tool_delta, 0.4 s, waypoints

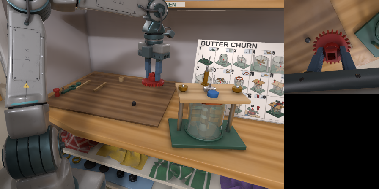R 41 232 672, 1 100 -1, 73 -1 -68, 34. Base. Camera 390, 0 42 91, 100 0 0

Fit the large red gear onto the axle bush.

R532611402500500447466 B500500500
